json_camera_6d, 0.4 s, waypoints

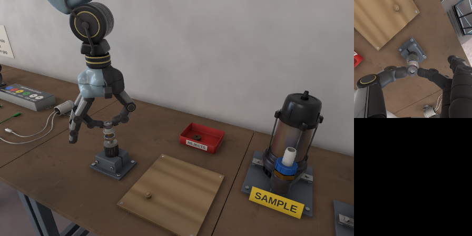R -200 20 681, -2 87 49, -93 17 -34, 21, tips 0 -25 158, 30 95 177, 0 20 160, -30 94 177. Camera 1274, 3 -87 -50
{"arm": {"position": [-0.200, 0.020, 0.681], "rotation": [0.376, 0.464, -0.802, -0.926, 0.167, -0.338], "gripper": 0.021, "thumb": [0.000, -0.025, 0.158], "index": [0.030, 0.095, 0.177], "middle": [0.000, 0.020, 0.160], "ring": [-0.030, 0.094, 0.177]}}

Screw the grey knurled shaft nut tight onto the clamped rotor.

{"arm": {"position": [-0.199, 0.021, 0.680], "rotation": [0.409, 0.457, -0.790, -0.912, 0.180, -0.368], "gripper": 0.024, "thumb": [0.000, -0.026, 0.158], "index": [0.030, 0.094, 0.177], "middle": [0.000, 0.020, 0.160], "ring": [-0.030, 0.094, 0.177]}}
